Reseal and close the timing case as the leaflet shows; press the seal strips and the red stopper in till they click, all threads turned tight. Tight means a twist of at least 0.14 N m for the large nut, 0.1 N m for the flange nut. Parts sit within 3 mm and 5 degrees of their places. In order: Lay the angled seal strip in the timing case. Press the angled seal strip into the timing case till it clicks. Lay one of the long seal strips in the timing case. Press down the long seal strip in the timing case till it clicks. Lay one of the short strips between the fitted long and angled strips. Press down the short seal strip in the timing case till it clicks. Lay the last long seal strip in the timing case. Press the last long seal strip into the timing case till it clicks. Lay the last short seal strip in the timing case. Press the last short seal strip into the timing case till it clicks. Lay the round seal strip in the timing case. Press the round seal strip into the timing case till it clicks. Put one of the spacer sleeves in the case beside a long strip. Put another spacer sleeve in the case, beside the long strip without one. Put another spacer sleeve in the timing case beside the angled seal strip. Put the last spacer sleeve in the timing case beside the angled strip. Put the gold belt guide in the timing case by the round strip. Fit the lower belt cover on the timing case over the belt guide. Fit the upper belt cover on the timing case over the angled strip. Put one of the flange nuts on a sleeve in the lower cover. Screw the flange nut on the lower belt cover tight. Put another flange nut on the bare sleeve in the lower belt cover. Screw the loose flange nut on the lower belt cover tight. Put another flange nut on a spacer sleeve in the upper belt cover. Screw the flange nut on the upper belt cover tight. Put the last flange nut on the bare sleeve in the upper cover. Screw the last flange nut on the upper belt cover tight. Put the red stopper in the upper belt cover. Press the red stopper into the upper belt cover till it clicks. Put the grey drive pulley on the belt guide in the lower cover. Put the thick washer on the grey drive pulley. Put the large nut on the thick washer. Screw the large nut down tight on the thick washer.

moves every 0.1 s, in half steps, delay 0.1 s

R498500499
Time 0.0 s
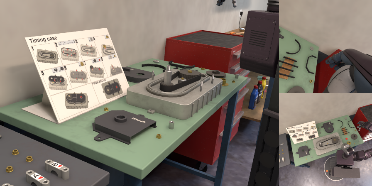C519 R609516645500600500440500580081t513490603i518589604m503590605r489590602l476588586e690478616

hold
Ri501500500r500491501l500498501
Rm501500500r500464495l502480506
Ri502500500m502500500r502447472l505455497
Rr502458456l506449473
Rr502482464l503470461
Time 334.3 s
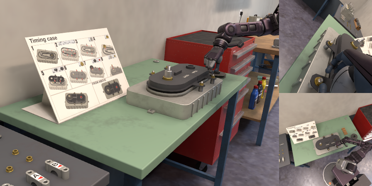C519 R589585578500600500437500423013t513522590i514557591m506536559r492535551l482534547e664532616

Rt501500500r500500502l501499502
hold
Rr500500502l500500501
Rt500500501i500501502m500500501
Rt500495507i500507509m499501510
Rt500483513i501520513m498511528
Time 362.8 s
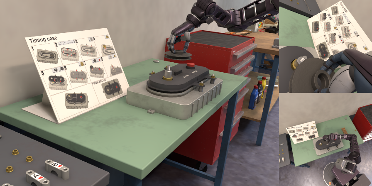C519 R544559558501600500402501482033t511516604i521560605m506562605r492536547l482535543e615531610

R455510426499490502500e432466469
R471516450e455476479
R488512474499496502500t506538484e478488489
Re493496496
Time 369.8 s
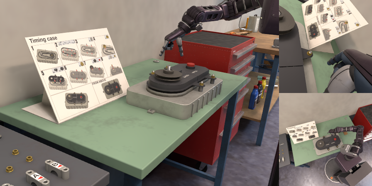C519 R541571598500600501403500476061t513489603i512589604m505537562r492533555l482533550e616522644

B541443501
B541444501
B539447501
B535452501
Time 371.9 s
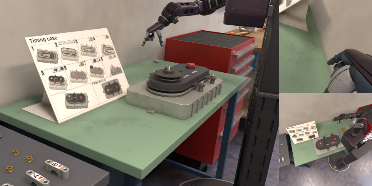C519 R523571648500600501403500476061t512489603i512589604m505537562r492533555l482533550e596522697

R515534588500518500500t500514491i500485489
R518542603500520500500t500512487i500490487
R520548610500522500500t500508495i500498500
R519552612500522500500t500513497i501489498m500500498r500501498l500500498
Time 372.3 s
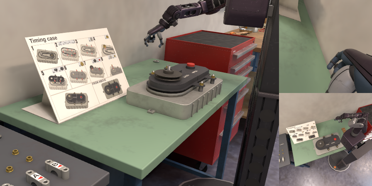C519 R525577662500600500401500486036t513506596i512571594m505537562r492533555l482533550e604521700

R519554612500524500500t500501497i501499497m500500501r500501500l500499500
R519554612502522501500t500506499i501493497m500500499r500500499l500500499
R519554612502524501500t500495498i500505498m500500501r500500501l500500501
R519554612502522501500t500496498
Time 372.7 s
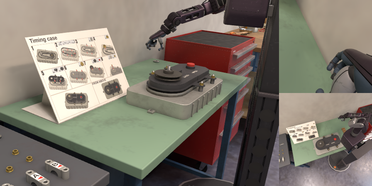C519 R528587684500600500400500500026t513513593i513566592m505537562r492534555l482533549e612519702

R517554611500524500500r500500501
R518554609500522500500e491506498
R518556606500522500500
R516552602502522501500
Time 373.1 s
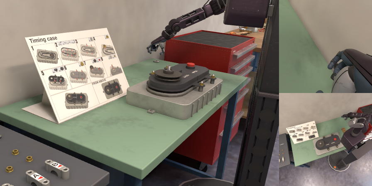C519 R532597705500600499401500515032t513509591i513569591m505537562r492534555l482533550e613520701

R512546583503518500500
R508536562503514500500
R504522532
R503508513502504501500
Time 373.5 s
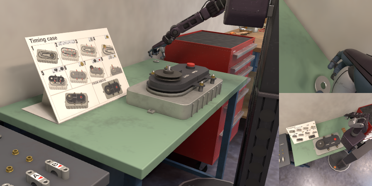C519 R534606722500600500404500526032t513509591i513569591m505537562r492534555l482533550e608524700

hold
hold
R501498496
hold
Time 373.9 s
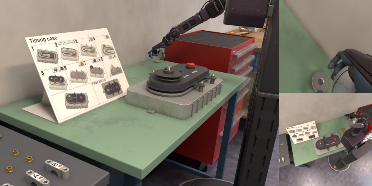C519 R534608724500600500404500528032t513509591i513569591m505537562r492534555l482533550e608525699

hold
hold
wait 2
R501498496
R502498494
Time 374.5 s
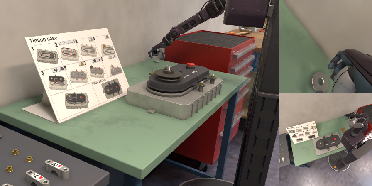C519 R534608723500600500404500528032t513509591i513569591m505537562r492534555l482533550e608525699

hold
hold
hold
R500512500498500499500
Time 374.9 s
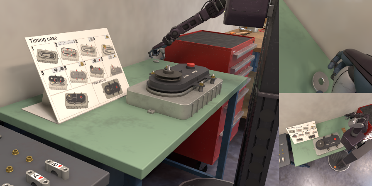C519 R535608723500600500404500528032t513509591i513569591m505537562r492534555l482533550e608525699

R500524503
R500528503
R500522500
hold
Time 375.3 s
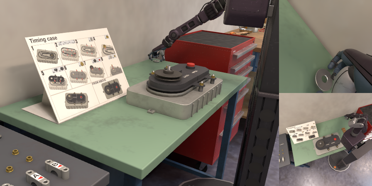C519 R535612724500600499404500528032t513509591i513569591m505537562r492534555l482533550e606527698

hold
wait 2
R501500498t500505500i500495501
R501502498
Rt500505500i500495500
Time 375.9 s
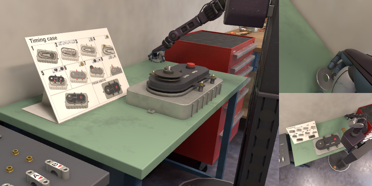C519 R535613724500600500404500528030t513510591i513568591m505537562r492534555l482533550e605528697

R501502496t501504500i501495500
Ri501495500
Rt500501500i500499500
Rt500501499i500497499m500500499
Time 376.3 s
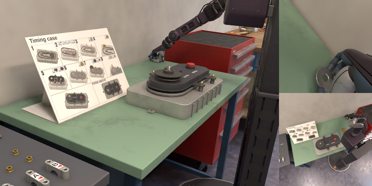C519 R535613724500600500404500528023t513515591i514563591m505537562r492534555l482533550e605529697

Rt500504499i501495499m500500497r500500498l501500498
Rt500506499i501493498
Rm500500497r500500497
Rt501508498i501492498m500500497l501500498
R500488497r500500498
R500468497t501507499m500500497r500500498l500500498
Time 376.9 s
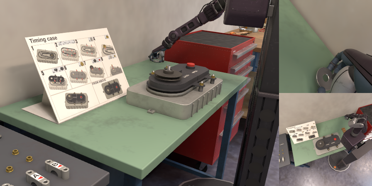C519 R535613724500600500404500528022t513516590i514562591m505537558r492534552l483533547e605529697

R500454497r500500498l500500498
R501454496
R501468496m500500498r500500498l500500498
R501482496
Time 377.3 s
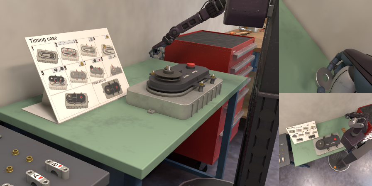C519 R535606724500600500404500528022t514516591i514562591m505537555r492534550l483533545e608524699

hold
Rm500501499r500501499l500501499
R501498498
hold
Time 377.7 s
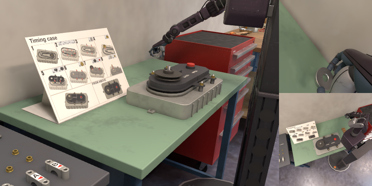C519 R535605724500600500404500528022t514516591i514562591m505537553r492534548l482534544e609523700

Rr499501499l500501499
hold
B497501506
B493502516
B487504529
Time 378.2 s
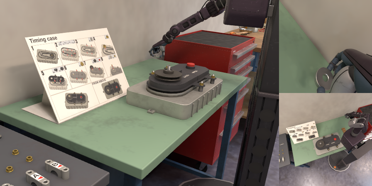C519 R534605724500600500404500528022t514516591i514562591m505538553r491535547l482535543e609523700

B482505540
B476507551
B472507561
B469508569
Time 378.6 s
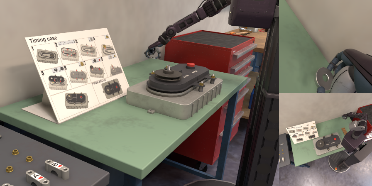C519 R526605710500600500402500518022t514516591i514562591m505538553r491535547l482535543e603523694

B466508576
B464509579
B463509583
B463509583
